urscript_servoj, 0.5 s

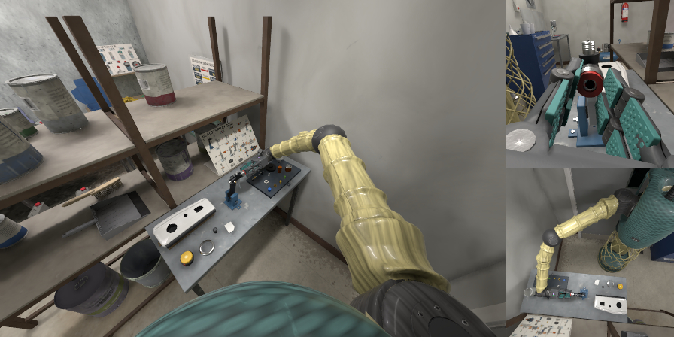R joints 91 29 34 56 28 -103 67, 797 -217 159, -47 88 0, 83 44 -35, 26. Torso joints 761. Base. Head -19 42. Camera 131 -30 800, 70 -24 -67, -32 -95 0
servoj([1.5823, 0.5094, 0.5958, 0.9724, 0.4837, -1.7944, 1.1610])
rq_move(195)
set_torso([0.761])
set_base([0.000, 0.000, 0.0000])
set_head([-0.3303, 0.7306])

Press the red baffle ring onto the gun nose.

servoj([1.5893, 0.5091, 0.5948, 0.9960, 0.4831, -1.7777, 1.1563])
rq_move(255)
set_base([0.000, 0.000, -0.0004])
